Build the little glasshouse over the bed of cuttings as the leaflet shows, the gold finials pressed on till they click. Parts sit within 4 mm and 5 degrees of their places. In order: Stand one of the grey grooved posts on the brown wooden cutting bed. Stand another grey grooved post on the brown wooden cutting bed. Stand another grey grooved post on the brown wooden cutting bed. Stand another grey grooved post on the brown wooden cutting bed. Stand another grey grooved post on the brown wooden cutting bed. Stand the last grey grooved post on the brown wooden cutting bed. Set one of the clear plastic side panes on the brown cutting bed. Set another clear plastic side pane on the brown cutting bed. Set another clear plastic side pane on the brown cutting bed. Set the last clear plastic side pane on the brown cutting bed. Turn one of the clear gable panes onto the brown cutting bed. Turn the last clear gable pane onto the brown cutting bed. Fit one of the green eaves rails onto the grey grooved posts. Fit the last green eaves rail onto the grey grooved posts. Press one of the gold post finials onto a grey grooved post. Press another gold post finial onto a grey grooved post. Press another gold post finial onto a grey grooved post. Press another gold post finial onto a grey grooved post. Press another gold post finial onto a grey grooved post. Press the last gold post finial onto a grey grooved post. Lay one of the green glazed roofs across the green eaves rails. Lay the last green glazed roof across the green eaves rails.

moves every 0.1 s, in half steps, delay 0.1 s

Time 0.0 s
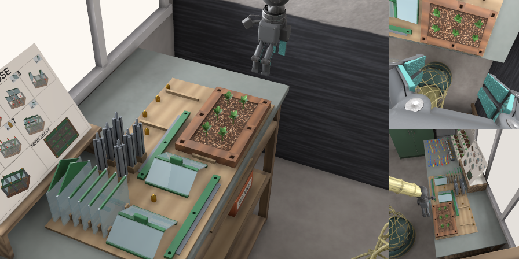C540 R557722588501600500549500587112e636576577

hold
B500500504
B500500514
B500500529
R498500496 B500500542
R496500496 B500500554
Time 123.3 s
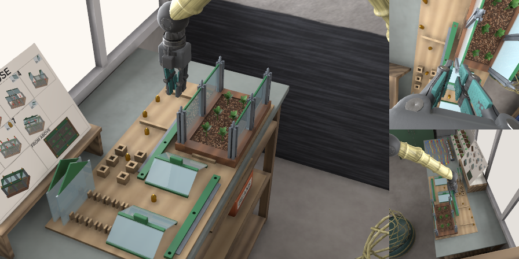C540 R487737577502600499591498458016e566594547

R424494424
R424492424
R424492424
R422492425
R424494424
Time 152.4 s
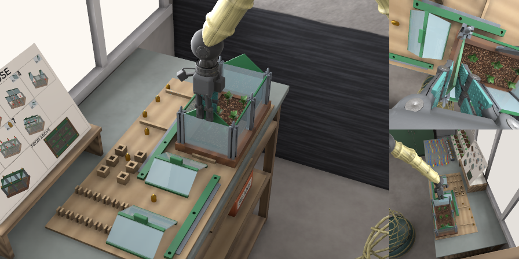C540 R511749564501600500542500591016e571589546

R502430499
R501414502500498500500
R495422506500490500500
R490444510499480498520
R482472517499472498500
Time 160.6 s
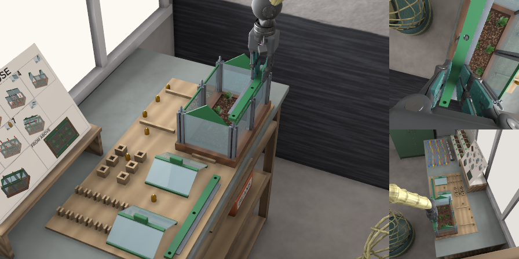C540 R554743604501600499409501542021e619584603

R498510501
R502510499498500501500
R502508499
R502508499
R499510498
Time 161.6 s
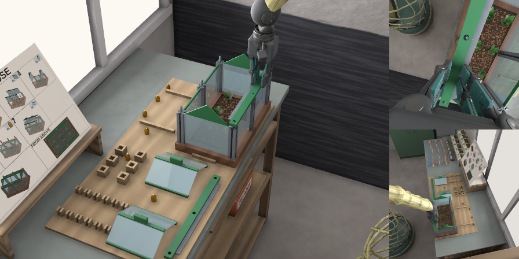C540 R554749604501600498409502541021e615587605

R500508500
hold
hold
hold
R501500497500500500510
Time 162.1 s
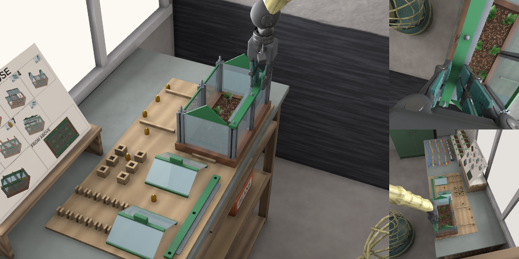C540 R554750605501600498409502541021e613588605

hold
hold
hold
hold
hold
R500482500
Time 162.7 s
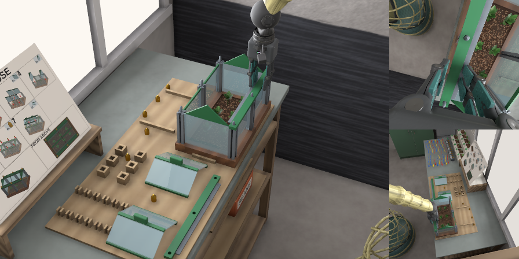C540 R554751604501600498409502541032e613588605

R499460498
R496440491
R491432477500500500504
R478440454
R466456436
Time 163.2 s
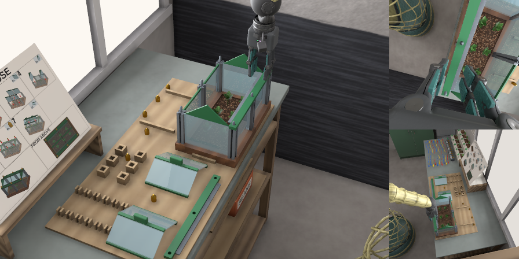C540 R553738601501600498409502541036e622583602

R457478418
R453494409
R452506404500500500500
R451514403
R451520403
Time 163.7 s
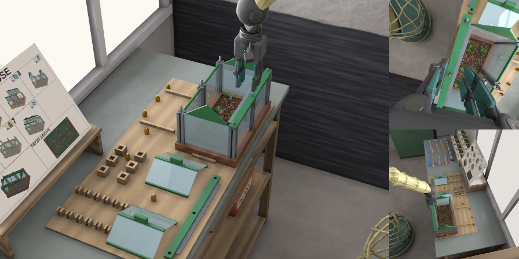C540 R541734578502600499409502541036e612579589

R450524406
R451526407
R450526406498502501500
R452528405
R450528406
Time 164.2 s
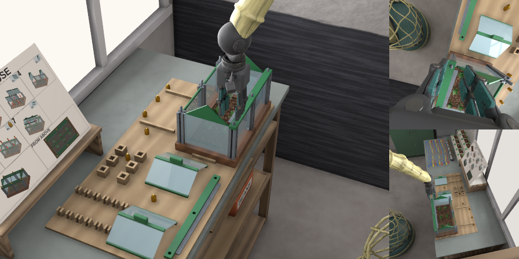C540 R527740553502600500409502542036e591581571

R451528407
R451530407
R453536406
R452540409
R453544413
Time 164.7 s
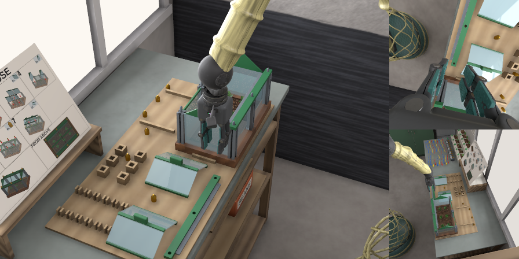C540 R515749528502600500409502542036e574588552

R455550417501500502500
R459562422
R463570428
R472580444
R480584460
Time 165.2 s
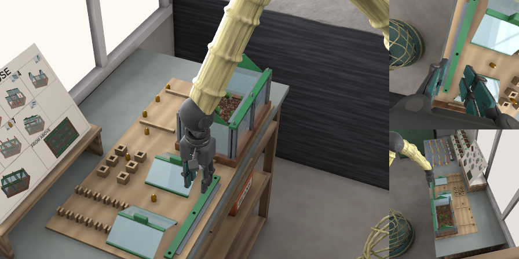C540 R504765507502600501409501542036e558601533

R488570479
R495548493
R500524500
hold
R500500500
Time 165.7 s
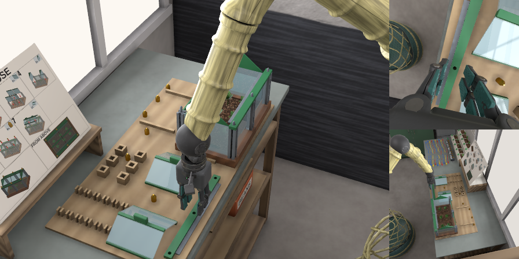C540 R502779503501600501409501542036e548613526

hold
R500502500
R499512503498500501500
R499522503
R498530501
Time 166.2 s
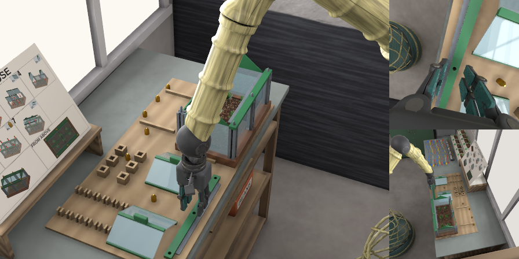C540 R502780503501600500409501542036e548614526

R497530499
R500524500
R500516500
R500508500
hold
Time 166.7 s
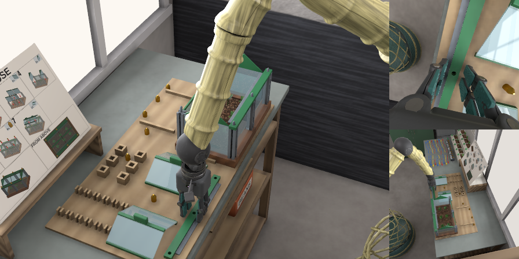C540 R501787503501600500409501542036e544619525

hold
R502500499500500500464
hold
hold
R500500500
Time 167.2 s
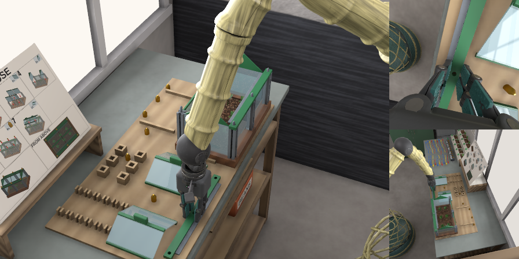C540 R501787503501600500409501542021e544619524

hold
hold
R500484500
R500464500
R500434500
R500412500
